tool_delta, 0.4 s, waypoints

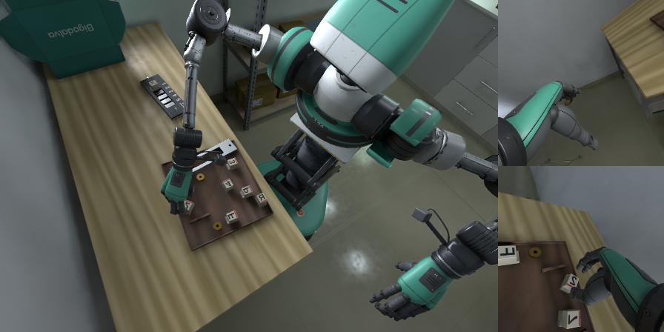R -134 709 269, 1 100 -1, -32 0 -95, 38, tips 15 20 124, 24 73 125, 6 73 125, -10 40 66, -21 39 59. L 402 611 35, 0 100 0, 73 0 69, 96, tips 15 12 123, 21 -106 124, 4 -106 125, -13 -107 122, -28 -104 102. Base. Camera 786, 8 86 50, 100 -9 0

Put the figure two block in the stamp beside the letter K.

R498501532500500500494t500505500i500495500m500495500r500500499l500500500 L500500500 B500500500
